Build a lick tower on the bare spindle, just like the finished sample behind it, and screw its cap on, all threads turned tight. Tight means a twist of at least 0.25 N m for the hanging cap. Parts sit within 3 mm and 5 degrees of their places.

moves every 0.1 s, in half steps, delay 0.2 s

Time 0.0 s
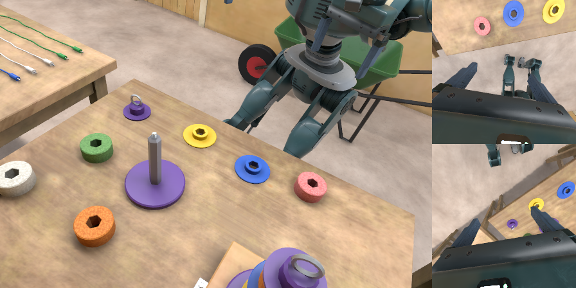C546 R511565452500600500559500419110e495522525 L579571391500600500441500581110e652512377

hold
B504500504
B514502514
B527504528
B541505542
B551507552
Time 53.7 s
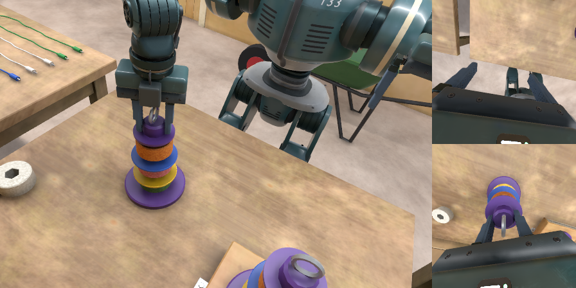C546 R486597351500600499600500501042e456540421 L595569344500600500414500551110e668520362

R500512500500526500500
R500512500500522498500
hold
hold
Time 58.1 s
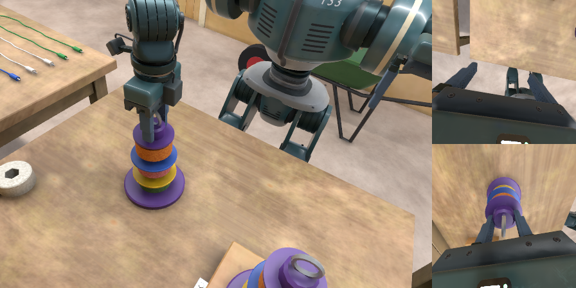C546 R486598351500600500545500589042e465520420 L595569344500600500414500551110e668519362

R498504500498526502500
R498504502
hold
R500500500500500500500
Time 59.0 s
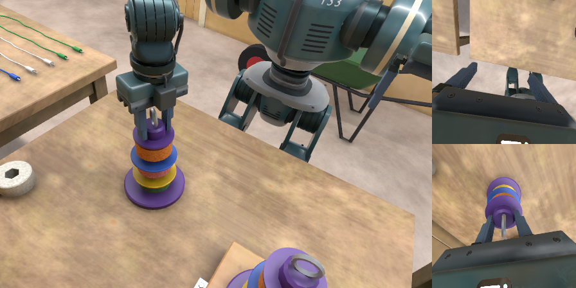C546 R486598351500600500577500564042e468518420 L595569344500600500414500551110e668519362

R498502502500390502500
R500500502500390502500
R500498500500390502500
R500498500500390502500
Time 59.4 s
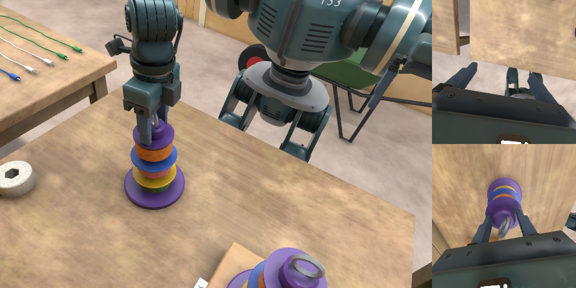C546 R486598352499600499525501597053e465521421 L595569344500600500414500551110e668519362

R500498500502390502500
R500500500502390502500e492514501
R500500500500390500500
R500498500500388500500
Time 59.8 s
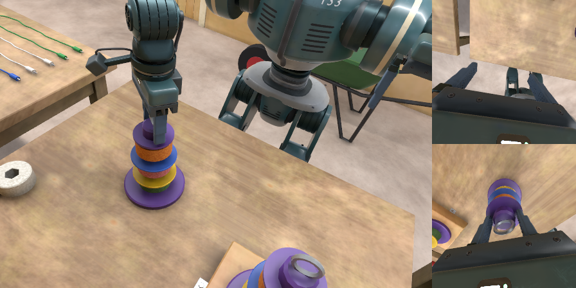C546 R486598352499600499439500580053e461527421 L595569344500600500414500551110e668519362

R500498500502388502500
R500500498500390502500
R500500500500390502500
R500500502502390502500e494512499
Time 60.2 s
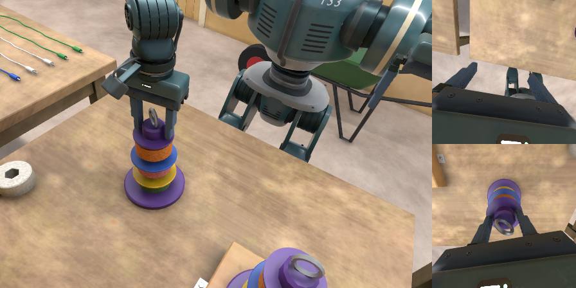C546 R486598352499600499402499520053e459530421 L595569344500600500414500551110e668519362

R500500500502390502500
R500500498502390500500
R500502500502390500500
R500500500500390500500e496510501
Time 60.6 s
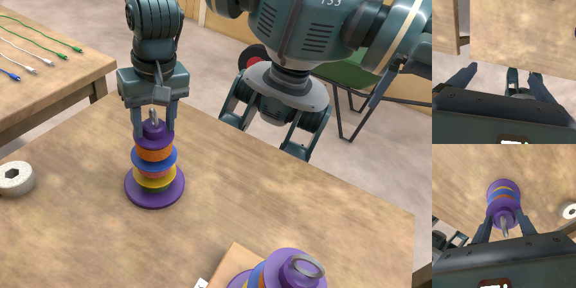C546 R486597351499600499418498443053e458533421 L595569344500600500414500551110e668519362

R500500500500388502500
R500500500500388502500
R500502500502390502500
R500500500502390500500
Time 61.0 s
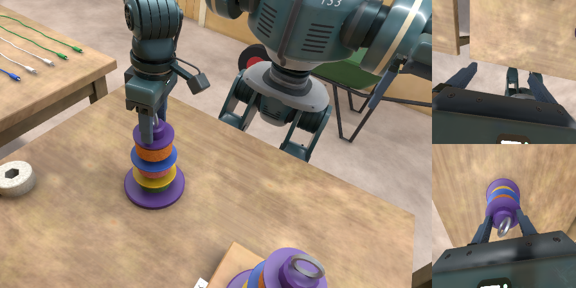C546 R486598351499600498485498401053e456536421 L595570345500600500414500551110e668519362

R500500500502390500500e498508500
R500500500500390502500
R500500500500390502500
R500500500502390502500
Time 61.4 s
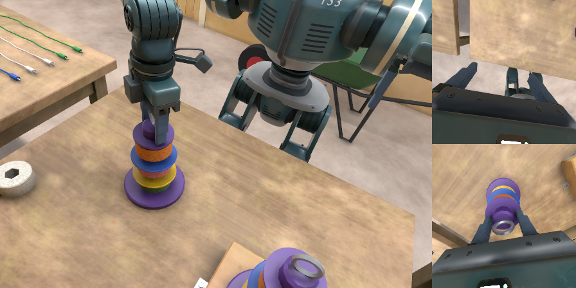C546 R486598351499600499561499420053e456539421 L595570344500600500414500551110e668519362

R500500500502388502500
R500500500502396500500e498506502
R500500500500434500500
R500500500
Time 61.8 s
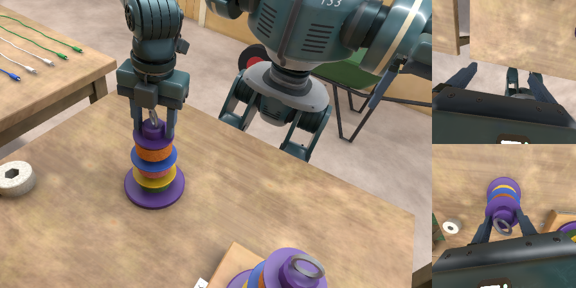C546 R486598351499600498599501489053e455542421 L595569344500600500414500551110e668519362

R500500500500496500500
hold
hold
hold
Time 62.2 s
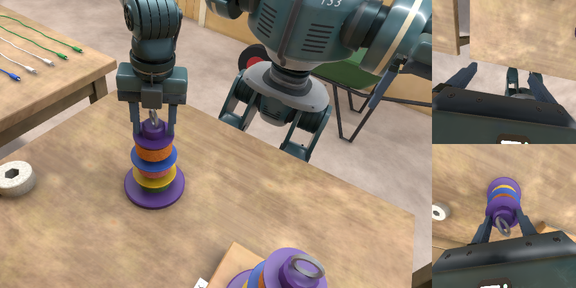C546 R486598352500600498600501509053e455542421 L595569344500600500414500551110e668519362

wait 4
R500502500500546500460
R500502500500590500460
R500500500500608500460
R502500500498610498490e504486499
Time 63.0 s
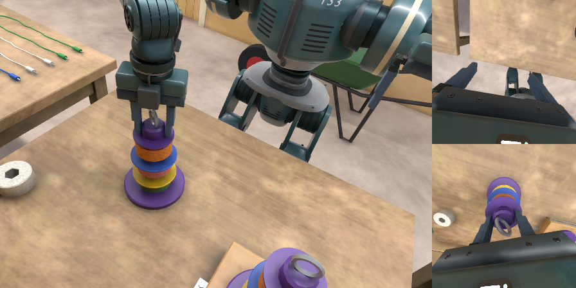C546 R485598351499600499599501486044e455542421 L595569344500600500414500551110e668519362

R502500500498610498490
R502500498498610498490
R502500498498610498500
R502500498496610497500e504486501
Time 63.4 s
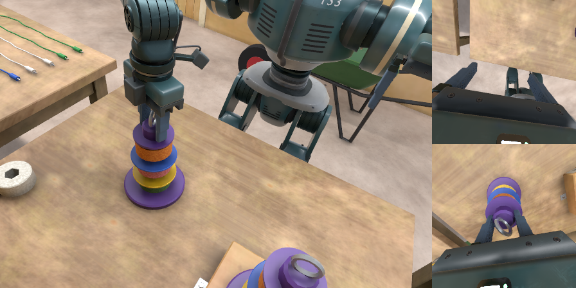C546 R485598352499600499559500420043e456539421 L595569344500600500414500551110e668519362

R502500498496610497500
R502500498496610497500
R503500496494610497500
R503500496494610499500e503484505
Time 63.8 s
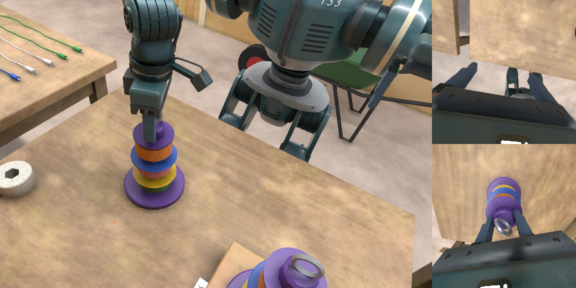C546 R485598352499600500483500401043e457537421 L595570345500600500414500551110e668519362

R503500496494612499500
R503500496494612499500
R503500496496610501500
R501500494496610501500e508478501
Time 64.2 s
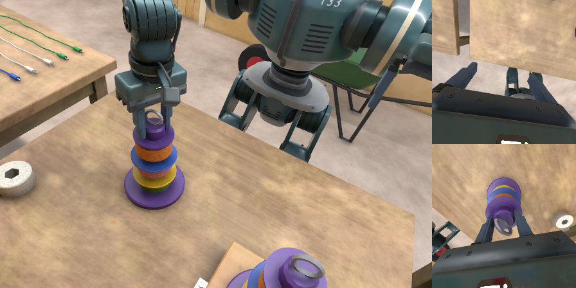C546 R485598352500600500417500445043e457534421 L595569345500600500414500551110e668520362

R501500494496610501500
R501500496496610501500
R501500496496610501500
R501500496498610500500e512478500
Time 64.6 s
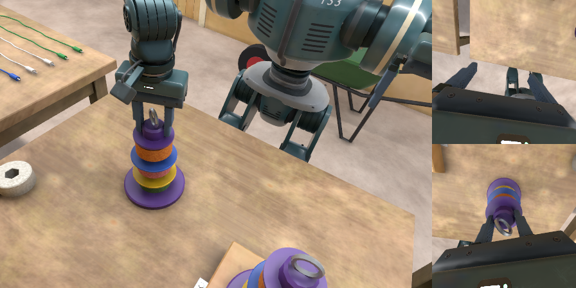C546 R486598352500600500402500522043e459531421 L595569345500600499414500551110e668519362

R499500496498610500500
R499500496498610500500
R499500496498610500500
R499500496498612500500
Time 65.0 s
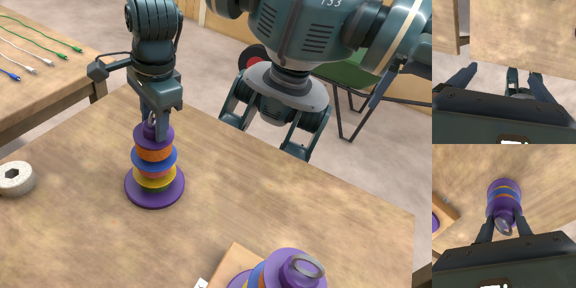C546 R486598352500600499448500585043e461527421 L595570345500600500414500551110e668519362

R499500496498612500500e516474500
R498500498496610499500
R498500498496610499500
R498498498496602499500
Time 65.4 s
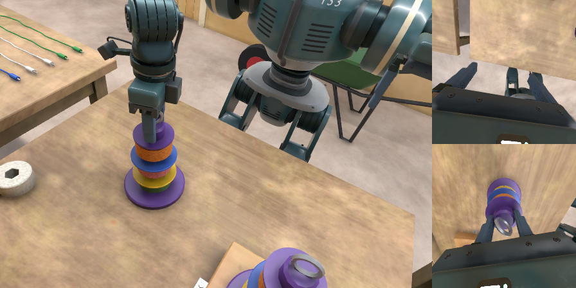C546 R486598352499600500526500597043e464523421 L595569345500600500414500551110e668519362

R498498498496566499500
hold
R498498500498504502500
hold
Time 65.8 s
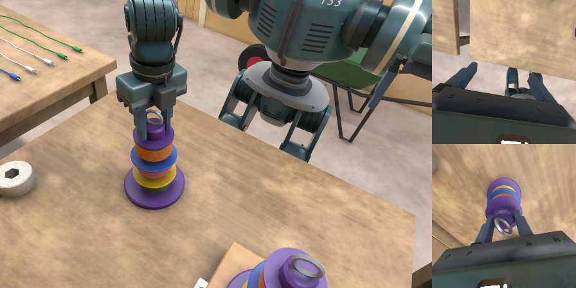C546 R486598351500600499575500566043e467519420 L595570344500600500414500551110e668519362

R498498500498492502510
R500498500498456502500
R500500500500414502500
R500502500500394502500
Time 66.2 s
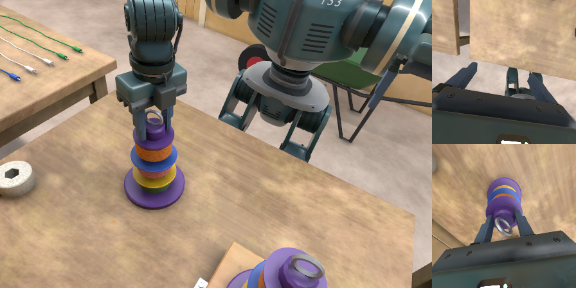C546 R485598351500600499572501570050e467519420 L595569344500600500414500551110e668519362

R500502500500390502500
R500500500500390502500e488518500
R500500500502390502500
R500500500502390502500
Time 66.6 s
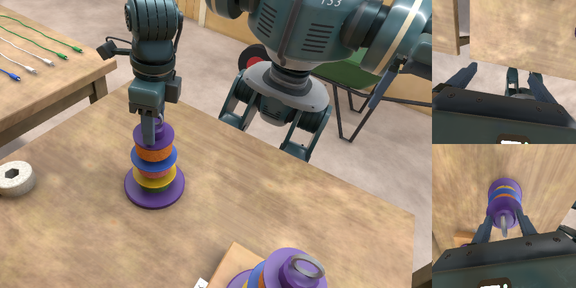C546 R486598351499600498503502600053e463523421 L595569344500600500414500551110e668519362

R500502500500390500500
R500500500500390500500
R500500500502390502500e492516501
R500500500502390502500
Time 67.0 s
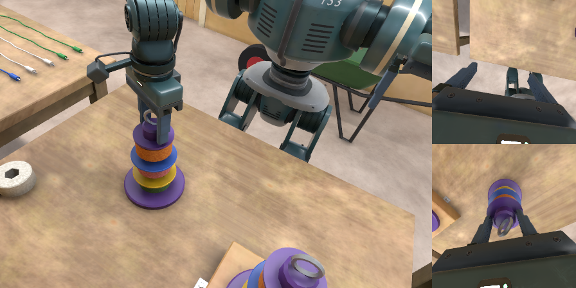C546 R486598351500600498430501572053e460528421 L595569344500600500414500551110e668519362

R500500500502390502500
R500500500500390500500
R500500500500388500500e494512501
R500500500500388502500
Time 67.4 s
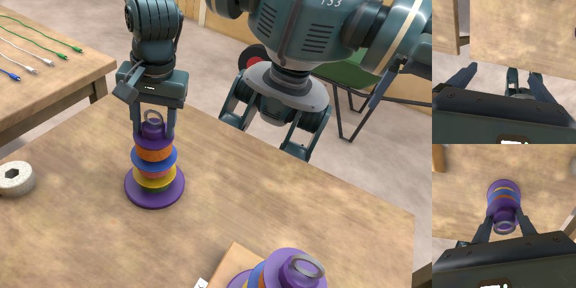C546 R486598351499600499400499499053e458531421 L595569344500600500414500551110e668519362

R500500500500390502500
R500502500502390500500
R500502500502390500500
R500500500502390502500e496510501
